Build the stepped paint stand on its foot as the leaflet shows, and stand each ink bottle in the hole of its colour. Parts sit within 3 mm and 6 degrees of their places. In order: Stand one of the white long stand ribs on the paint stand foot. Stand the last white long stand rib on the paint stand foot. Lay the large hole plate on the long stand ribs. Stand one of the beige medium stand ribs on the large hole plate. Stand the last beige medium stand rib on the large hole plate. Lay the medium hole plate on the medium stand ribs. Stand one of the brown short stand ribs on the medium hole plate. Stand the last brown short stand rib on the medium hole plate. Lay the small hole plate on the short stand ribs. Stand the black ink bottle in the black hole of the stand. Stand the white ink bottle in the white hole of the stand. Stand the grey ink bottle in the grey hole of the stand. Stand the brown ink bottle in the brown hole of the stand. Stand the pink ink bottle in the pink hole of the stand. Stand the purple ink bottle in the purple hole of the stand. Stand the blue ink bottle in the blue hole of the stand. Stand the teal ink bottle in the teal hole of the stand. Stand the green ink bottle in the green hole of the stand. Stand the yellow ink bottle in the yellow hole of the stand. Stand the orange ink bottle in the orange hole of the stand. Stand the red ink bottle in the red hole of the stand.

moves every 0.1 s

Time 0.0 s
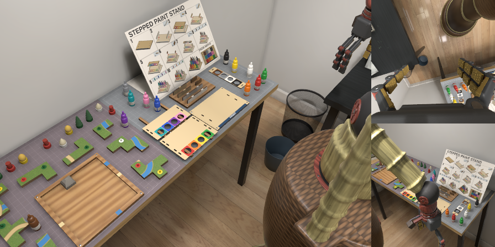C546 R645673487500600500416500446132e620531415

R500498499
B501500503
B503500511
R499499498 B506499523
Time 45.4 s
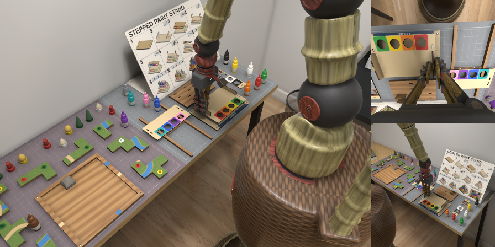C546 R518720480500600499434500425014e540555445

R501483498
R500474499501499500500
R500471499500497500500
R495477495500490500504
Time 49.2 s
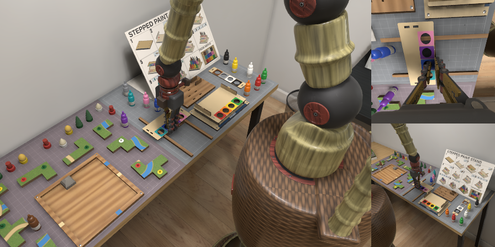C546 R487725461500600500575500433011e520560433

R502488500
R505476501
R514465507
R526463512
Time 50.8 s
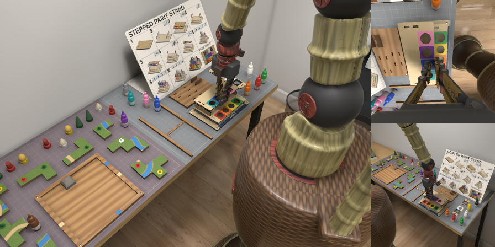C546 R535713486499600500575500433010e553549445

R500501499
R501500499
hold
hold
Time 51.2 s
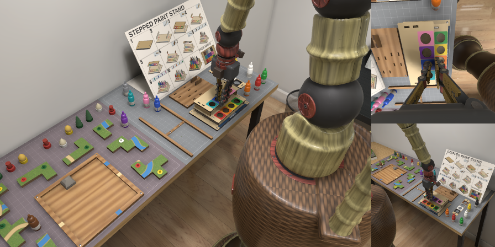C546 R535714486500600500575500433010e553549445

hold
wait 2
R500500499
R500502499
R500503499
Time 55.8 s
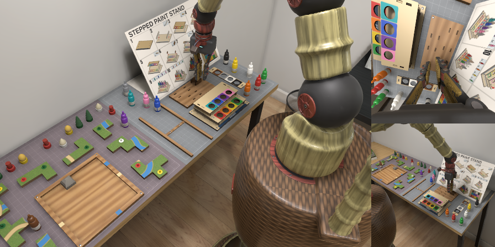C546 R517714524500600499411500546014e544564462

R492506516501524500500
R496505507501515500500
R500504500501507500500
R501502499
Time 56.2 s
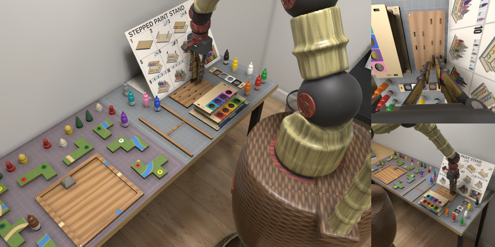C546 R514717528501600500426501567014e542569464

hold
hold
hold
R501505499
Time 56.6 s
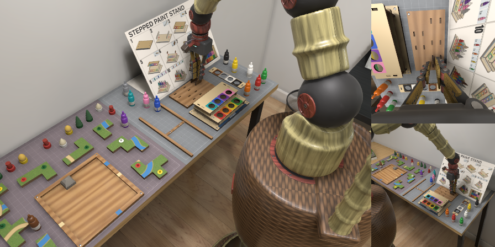C546 R514718529500600500426500567014e542569464

R501511498
R501515498499500500500
R500513499500500501486
R501508499
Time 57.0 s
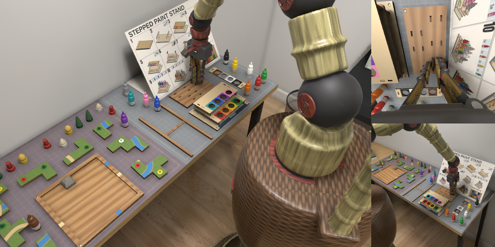C546 R514723528500600499426500567014e542573467

R501502498500500500500
R501499499
hold
hold
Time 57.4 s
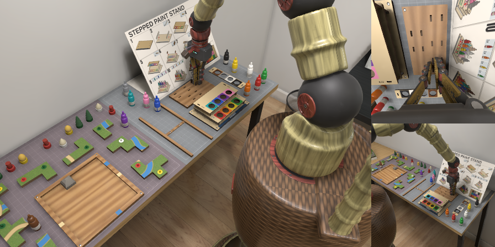C546 R514725528500600499426501567004e541574467

hold
hold
hold
R501491498500499500500
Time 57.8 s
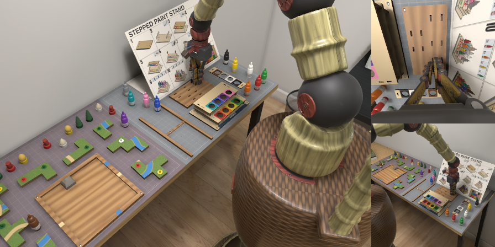C546 R514725528500600499426501567003e542574467

R502484498500496500500
R509479495501486500500
R517480490500475500500
R520483488500467500500
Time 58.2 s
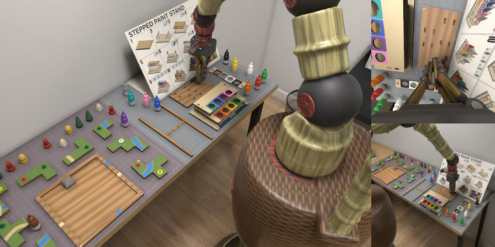C546 R519717526500600500411500546003e544568464

R520487489500464500500
R521489489500464500500
R523489488500464499500
R524489486500463499500
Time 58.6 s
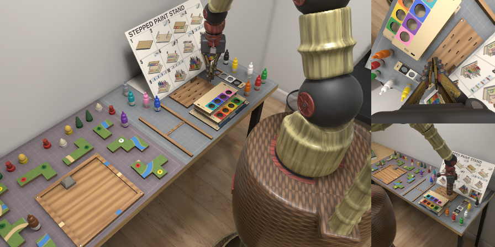C546 R527713522500600500400500501003e549561461

R524489486500463500500
R523490487500464500500
R521493488500464499500
R520496489500466499500
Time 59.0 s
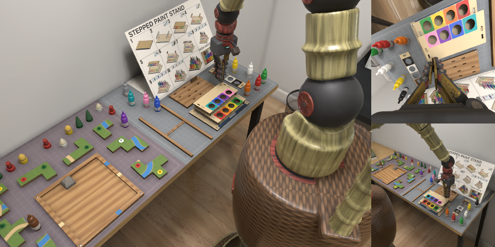C546 R536710517500600501413500450003e555556457

R518498490500471500500
R513500492500480500500
R507502496500488500500
R502503498
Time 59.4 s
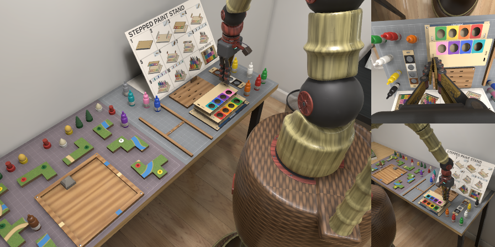C546 R541711514500600500434500425003e558555457

R500503499
R500501499
hold
hold
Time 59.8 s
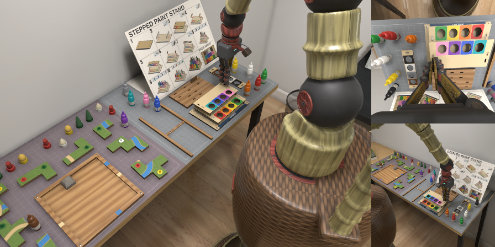C546 R541712514500600500434500425003e557556457

R501498499500499500500
hold
hold
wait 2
R500500499501501500500
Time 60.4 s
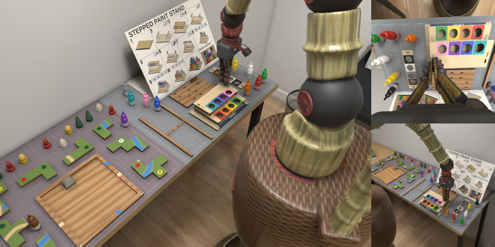C546 R541712514500600500434500425003e557556457

R500502499
R500502499500501500500
R501501499
R501501499
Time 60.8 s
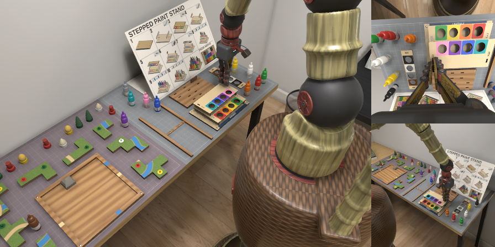C546 R541713514500600500433500426003e557557458

R501502499
R500501499
R500501499
hold
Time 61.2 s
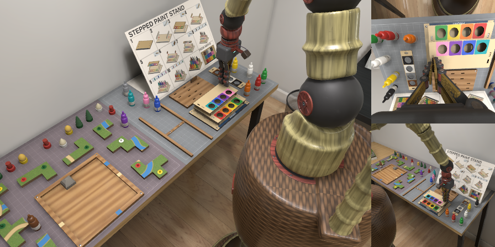C546 R541714514500600500433500426003e557558458

hold
R501500499500500500510
R501500499500500500508
hold
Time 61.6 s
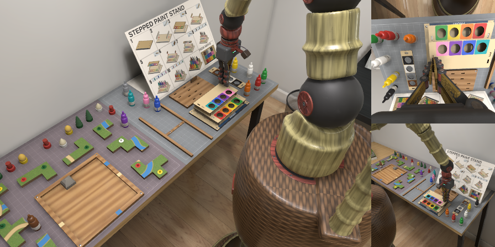C546 R541714514500600500433500426003e557558459

hold
hold
hold
R501493498
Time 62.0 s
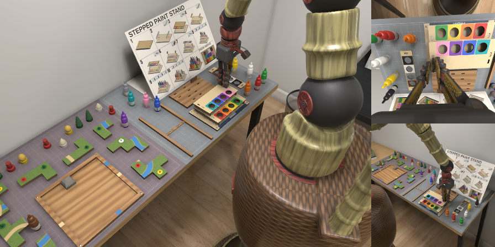C546 R541715514500600500433500426014e557558459

R501483498
R500474499501501500500
R500470500500503500500
R495476502500510500500
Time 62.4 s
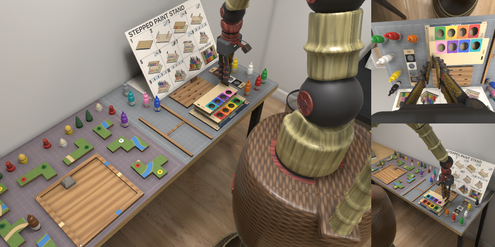C546 R541706514500600501432501427014e558552454

R486488509500520500500
R479499512499529500500
R477504513499534500500
R477505513500536500500
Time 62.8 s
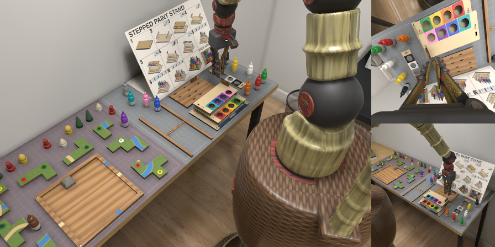C546 R533705519501600500410501457014e554554456

R475506514501536501500
R474508514501537501500
R473509514500537501500
R474509514500537500500
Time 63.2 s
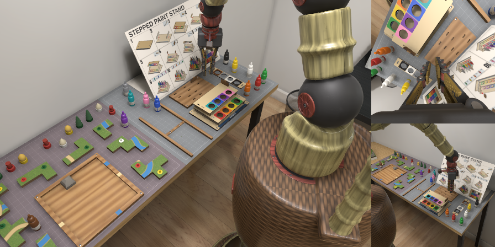C546 R522709525501600500400501509014e548561461

R477509514500536500500
R479510512501534501500
R479511511501531501500
R483511509501524501500
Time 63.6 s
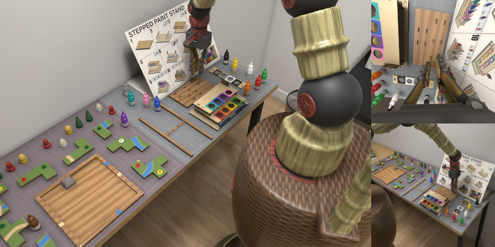C546 R512714531501600499417501555014e542568465

R491509505500515501500
R497506501500507501500
R501503499501503500500
hold
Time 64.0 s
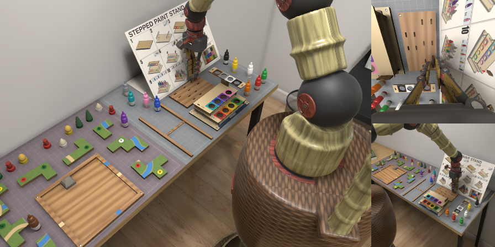C546 R510717533500600499425501567014e540572466

R500498499
hold
hold
hold
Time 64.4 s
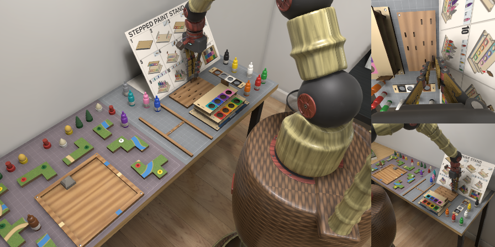C546 R509718533500600500426501567014e540572466

R501505499
R501511499
R502515498500499500500
R501513499500499500486
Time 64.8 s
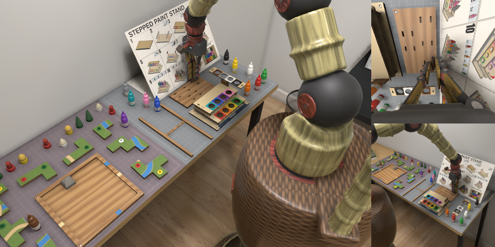C546 R510723533501600500425501566014e539575468

R501508498
R501502498
hold
hold
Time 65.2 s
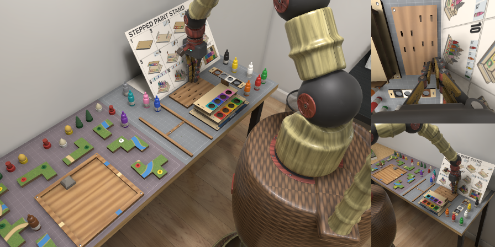C546 R510725533501600500425501566009e539577468

hold
hold
hold
hold
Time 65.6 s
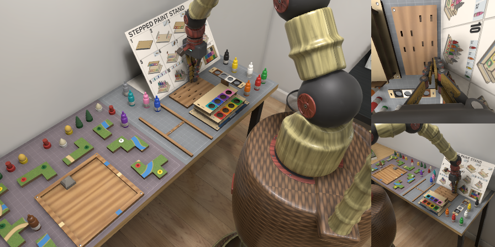C546 R510725533501600500425501566003e539577468

R501492499500499500500
R501485497500497500500
R502481485500489500500
R503481472500479500500
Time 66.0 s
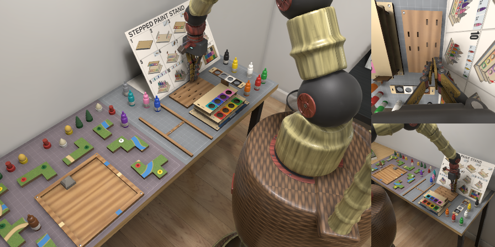C546 R510720529500600500418501558003e540573466

R503484466500470500500
R503486466500465500500
R504489462499463500500
R504488458499463500500
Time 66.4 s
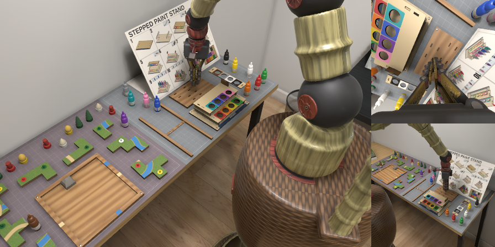C546 R511715514500600500401500511003e540563458

R504488454499462500500
R504488454500462500500
R504490457500462500500
R504492461499463500500
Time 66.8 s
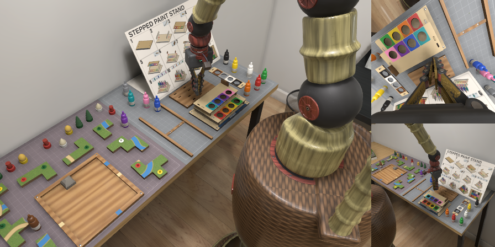C546 R513710496500600501410500457003e541553448

R504494464499467500500
R503497467499472500500
R503500476500479500500
R501502487500487500500
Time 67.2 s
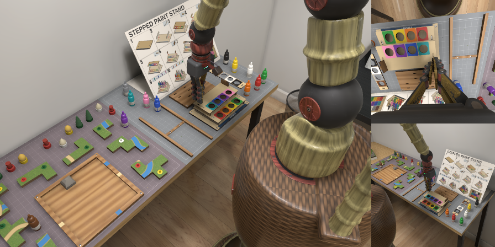C546 R514710485500600500430500429003e541549441

R501503495499494500500
R501503499
R501501500500500500500
R501499499
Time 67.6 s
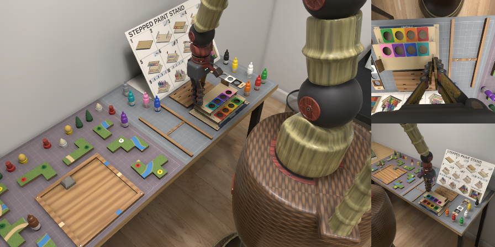C546 R514712484500600499434500425003e541550442

hold
hold
hold
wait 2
R500499500
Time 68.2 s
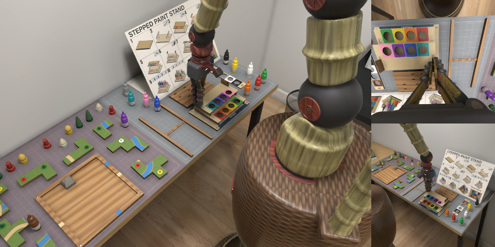C546 R514712484500600500434500425003e541550442

hold
hold
hold
R501500499
R501502499501500500500
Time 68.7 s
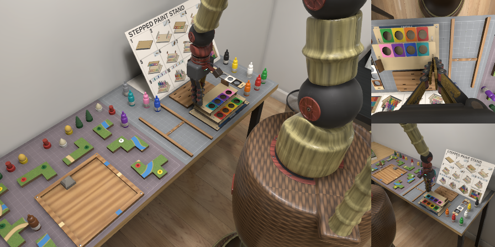C546 R514712484500600500434500425003e540551442

R501502499
R501501498
R501501498
R501502499
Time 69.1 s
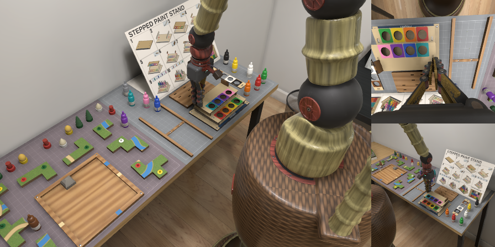C546 R514714484500600501434500425003e540551442

R501501499
R501501499
hold
hold
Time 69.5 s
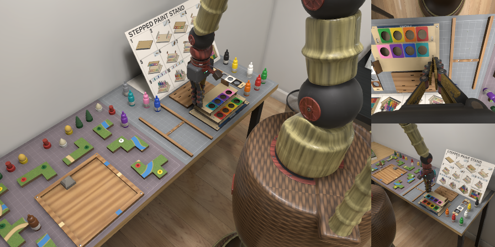C546 R514714484500600500434500425003e540552443

R501500499500500500510
R501500499500500500508
hold
hold
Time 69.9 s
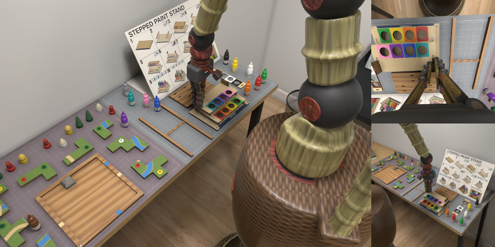C546 R514715484500600500434500425013e540552443

hold
hold
R501493499
R500483499
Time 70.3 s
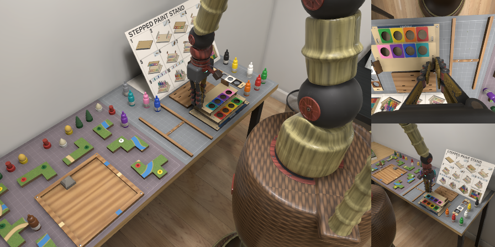C546 R514713484500600500434500425014e540552443

R501475499
R501472499
R507476507
R514483520
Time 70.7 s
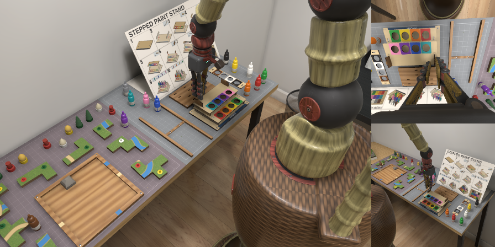C546 R515703486500600501434501425014e544545438

R522492532500500500538
R528497540
R531500543
R531501544
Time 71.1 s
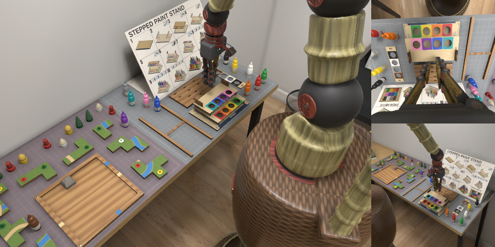C546 R527703503500600500434500425019e550547446

R530502542
R530503542
R530504543
R530507543
